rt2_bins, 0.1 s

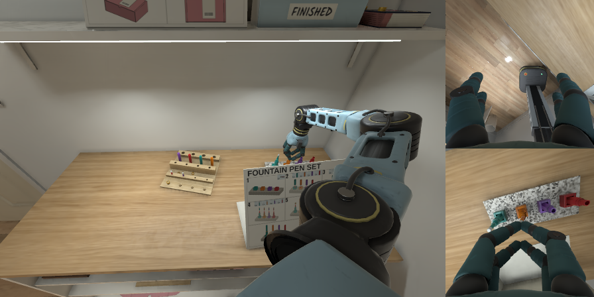R 285 -693 134, 2 -2 -100, -83 -55 0, 0, tips 19 -4 130, 19 8 130, -19 7 130, -19 -5 130. L 508 218 386, 0 0 -100, 0 -100 0, 112, tips 19 66 131, 19 -66 131, -19 -66 131, -19 66 131. Base. Head -46 41. Camera 109 -55 682, 52 -54 -66, -72 -70 0

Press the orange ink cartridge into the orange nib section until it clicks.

0 128 128 128 128 128 128 255 128 128 128 128 128 128 128 128 128 128 128 128 128 128 128 128 128 128 0 128 128 128 128 128 128 128 128 128 128 128 128 128 128 128 128 128
